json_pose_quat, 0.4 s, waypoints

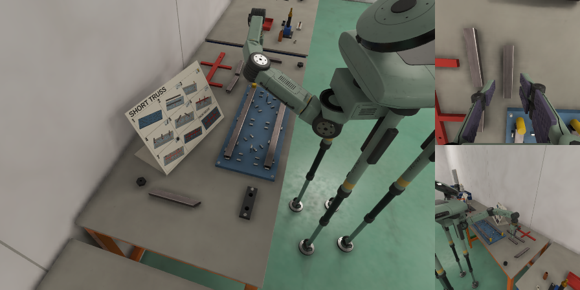R 452 -562 92, 0 0 -100, -95 31 0, 45. Base. Camera 693 757 919, -2 -65 -76, -100 4 0
{"arm": {"position": [0.452, -0.562, 0.092], "rotation": [0.001, 0.588, -0.809, 0.000], "gripper": 0.045}, "base": [0.000, 0.000, 0.000]}

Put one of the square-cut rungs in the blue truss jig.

{"arm": {"position": [0.450, -0.562, 0.021], "rotation": [0.001, 0.585, -0.811, 0.000]}}
